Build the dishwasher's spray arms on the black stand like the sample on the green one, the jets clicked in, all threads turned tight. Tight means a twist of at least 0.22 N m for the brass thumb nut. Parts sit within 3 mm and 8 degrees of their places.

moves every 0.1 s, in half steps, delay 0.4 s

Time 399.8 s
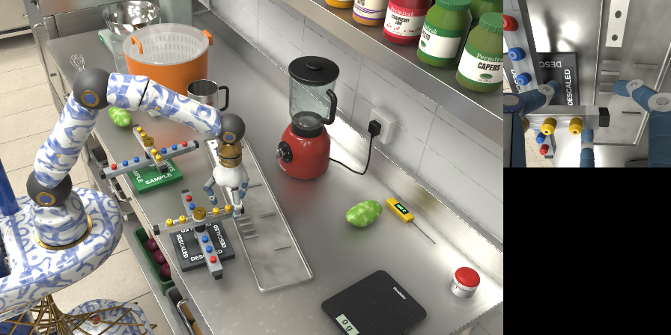C541 R490746497500600500598500481071t500456647i539522647m463521646e414658500

Rm500500501
R498500504m499501501
R497500505m498502501
R497500508m498502500
R497498508m498502500
R497498508
R497500508m499500500
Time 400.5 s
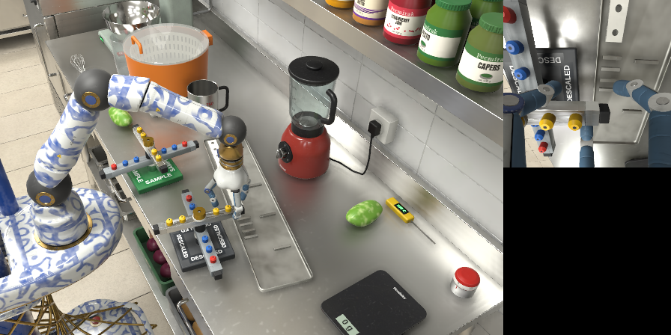C541 R491746495500600500598500480068t500456647i539522647m466519646e414658500

R497500511
R497500511m502499500
hold
Rm506497500
Rm507496499
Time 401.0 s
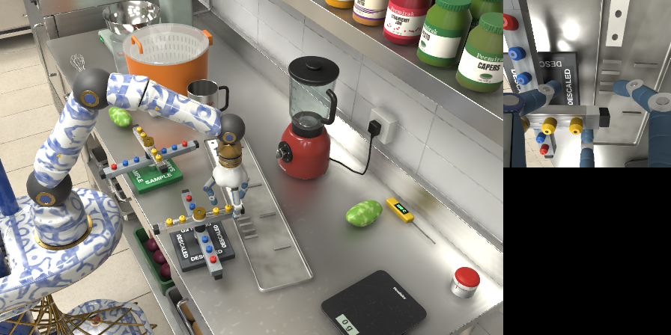C541 R490746497500600500598500480073t500456647i539522647m461523647e414658500

Rm508496499
hold
R498500504m509495499
Rm509495499
R497500505m510495499
R497500505m511494499
R497500505
Rm512493499
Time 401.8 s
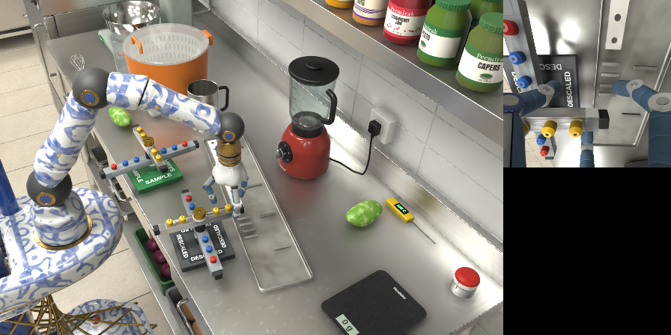C541 R489746498500600500598500480075t500456647i539522647m458524647e413657501

Rm513493498
Rm513492498
Rt500496500i502502500m510494498
R500500500i503502500
R502500493
R505500488m509494499
R505498485
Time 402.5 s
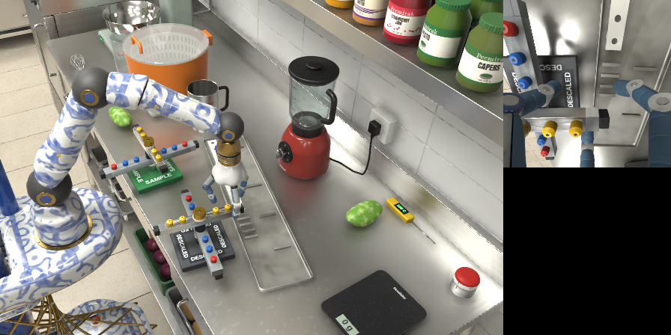C541 R489746499500600500598500480074t500456647i539522647m459524647e413657501

R505498485m505496499
R505500488m503498500
R503500492m500500499
Rm495503501
Rm493505501
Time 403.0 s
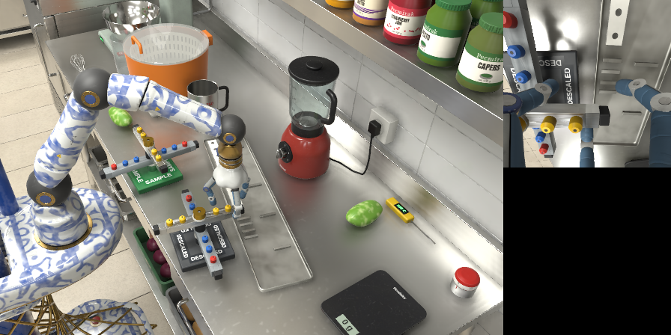C541 R490746496500600500598501481074t500453647i541524647m465520646e414658500

Rm493504501
hold
R498500504
R497500508m499501500
R497500511
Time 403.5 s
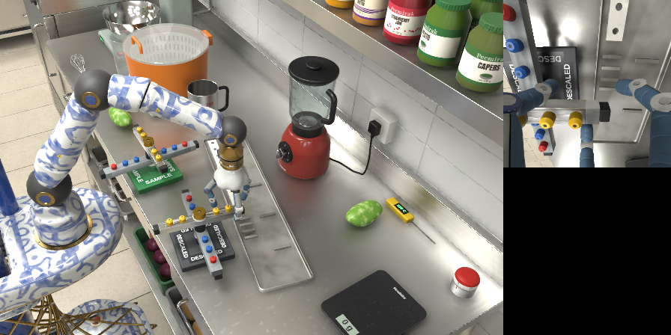C541 R491746495500600500598500480077t500453647i541524647m462522646e415658500

R497500511
R495500510
R495498510
R497498511
R497500511
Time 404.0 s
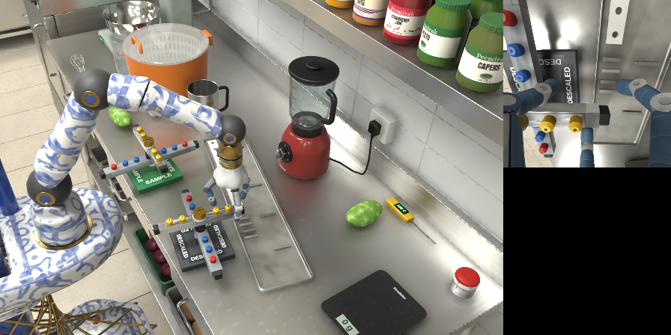C541 R490746496500600500598500480079t500453647i541524647m459524647e414658500

R497500511
R497500511
R497500508m504498500
Rm506497500
Rm507496500
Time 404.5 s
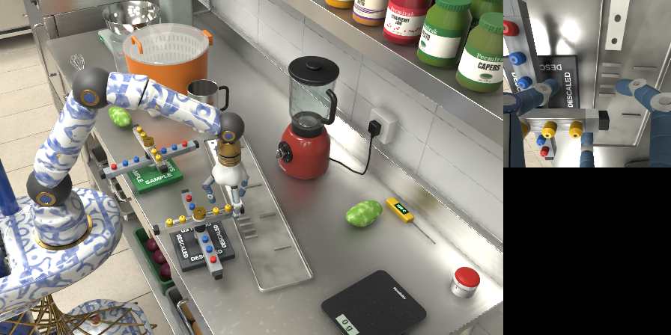C541 R489746499500600500598500480081t500453647i541524647m456525647e413657501

Rm508495500
Rm509495500
R498500504m510494500
R497500505m511494500
Rm511494499
R498500507m512493499
R498500507m512492499
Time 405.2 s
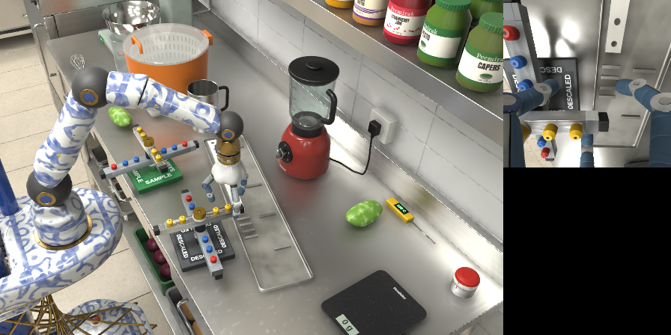C541 R489746500500600500598500480083t500453647i541524647m454527647e413657501

Rm513492499
hold
Rm515491498
R498500504t500496500i503502500m512492499
R500500497
R503500489m510493499
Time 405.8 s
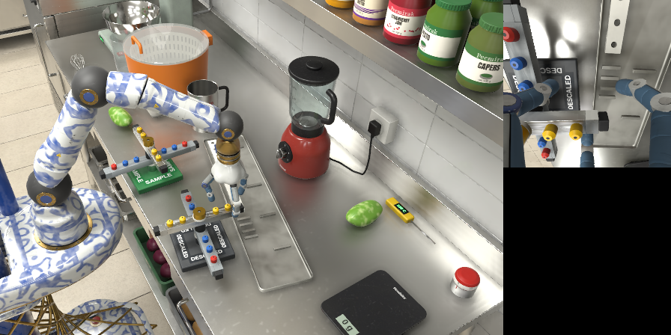C541 R489746500500600500598500480082t500453647i541524647m455526647e413657501

R505498485m509494499
R505498482m506496499
R507500481m503498499
R508498482m499500500
R506486486m493504501
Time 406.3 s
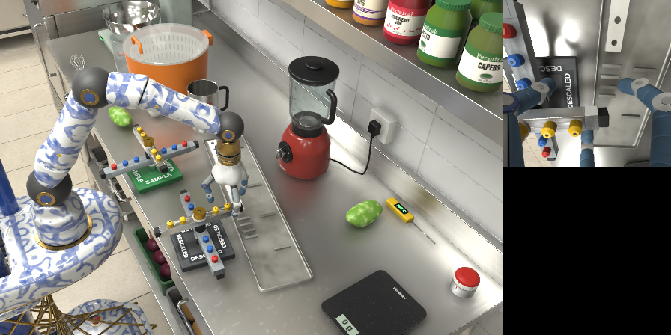C541 R489746499500600500598500481081t500449647i544526647m462522647e413657501

R502472493m491505501
R499456496
R501448499m495503500
R500462500
hold
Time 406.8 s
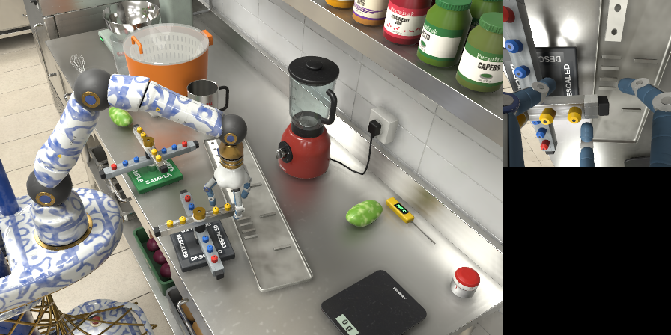C541 R491744495500600500598500480081t500449647i544526647m462522646e414658500

hold
hold
R481492488t500505500i495497500m505497500
R457484476t500511500i490494500m510495500
R426482459500502500500t500512500i490494500m510494500
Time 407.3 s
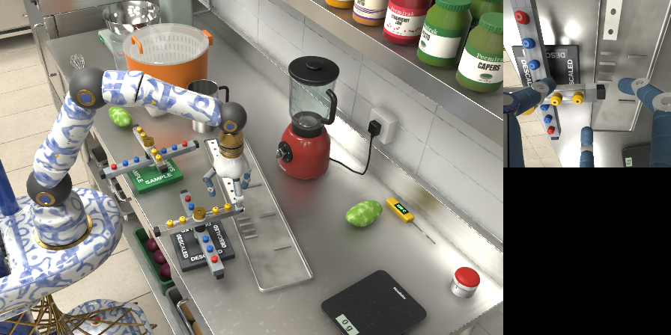C541 R491736495500600500598500480086t500449647i544526647m456525647e412657500

R408488451500504500500t500512500i490494500m511494500
R417496456t500504499i496498499m504498499
R442502468500502500500t500512497i485491496m515492496
R474504486t500504500i497498500m503498500
R490502495t500506499i493496499m507496499
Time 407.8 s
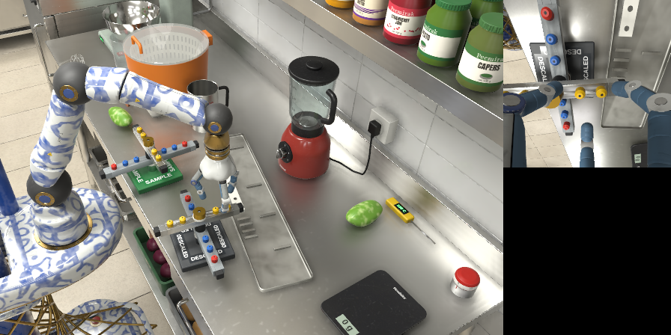C541 R480734489500600500598500480066t500459647i536521647m464521647e404653498

Rt500514496i484491494m516490494
Rt500499501i502501501m498501501
R500502500t500498502i503502502m497502502
R500516500t500494503m492505504
R501530501
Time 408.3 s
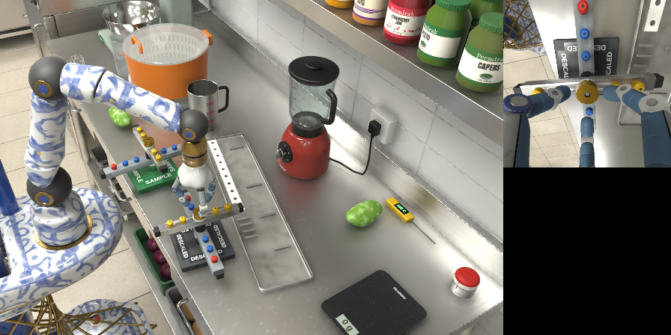C541 R469734484501600500598499479044t500469646i526515645m474515645e393649496

R501532501
R500524500
R499514499
R500510500
hold
